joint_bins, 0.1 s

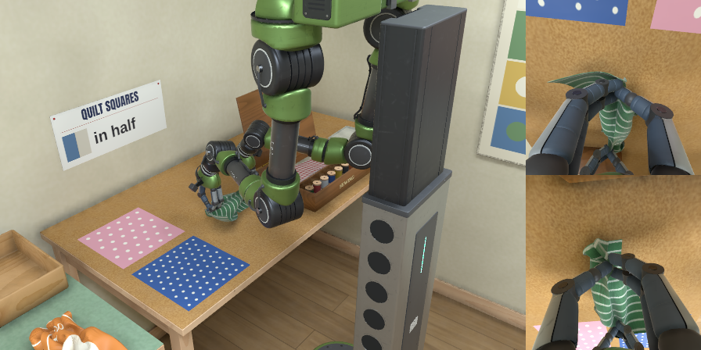R joints -20 1 96 -14 -61 -157, 516 -88 68, -2 0 -100, -100 0 2, 0, tips 0 -10 142, 12 1 144, -12 1 144. L joints -21 2 95 -15 -61 -156, 518 78 68, -2 0 -100, 100 -1 -2, 0, tips 0 10 143, 12 4 142, -12 0 145. Torso joints 739. Base. Camera -564 1049 965, 58 -66 -48, -76 -64 -4

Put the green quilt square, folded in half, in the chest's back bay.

130 132 123 130 127 126 0 128 128 128 128 128 128 128 128 128 129 132 124 130 127 126 0 128 128 128 128 128 128 128 128 128 128 128 128 128
